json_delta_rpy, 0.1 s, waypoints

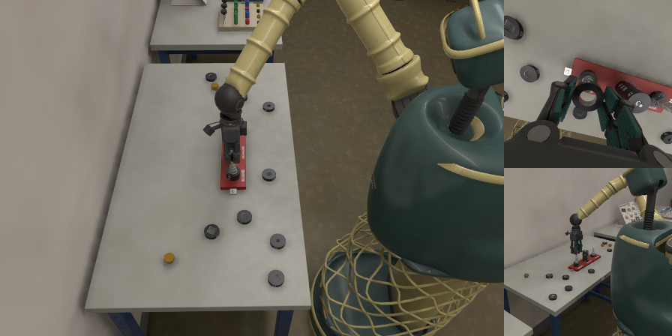R 642 -126 141, 0 0 -100, 10 -100 0, 48. Base. Camera 509 769 1153, 5 -64 -77, -100 -8 1

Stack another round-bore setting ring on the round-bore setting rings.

{"arm": {"position": {"x": 1.4, "y": -0.7, "z": 0.7}, "rotation": {"roll": -0.2, "pitch": -0.2, "yaw": -0.7}, "grip": 0.34}, "base": {"forward": 0.2, "left": 0.0, "turn_left": 0.0}}
